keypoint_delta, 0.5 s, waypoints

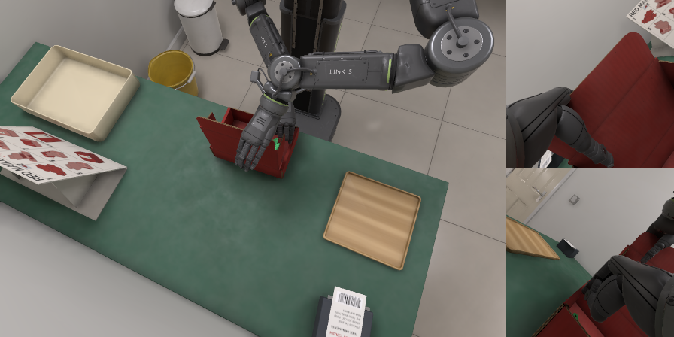R 33 788 381, 0 82 -58, 0 -58 -82, 0, tips 17 37 68, 14 40 105, 5 37 62, -9 34 56, -19 33 50. L -65 651 295, -15 96 -21, 56 26 79, 81, tips 13 10 103, 18 -89 104, 3 -90 105, -11 -90 103, -24 -88 86. Base. Camera 869, -9 93 35, 100 9 0

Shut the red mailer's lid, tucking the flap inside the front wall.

R500510499499503505499503504t500500500i505479489m500500500r500500500l500500500 L519516535441494417461424446t500500500i500500500m500500500r500500500l500500500 B500500500
